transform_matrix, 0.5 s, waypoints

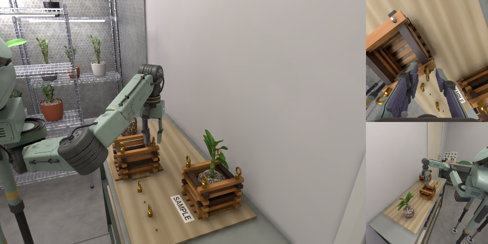R 649 -62 986, 0 0 -100, 84 -54 0, 36. Base. Camera 396 -921 1454, 37 84 -41, 92 -39 2
matrix: 0.538 0.843 0.001 0.649 0.843 -0.538 -0.002 -0.062 -0.002 0.002 -1.000 0.986; gripper: 0.036
base: 0.000 0.000 0.000

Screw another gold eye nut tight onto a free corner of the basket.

matrix: -0.610 0.792 0.002 0.649 0.792 0.610 0.000 -0.063 -0.001 0.001 -1.000 0.986
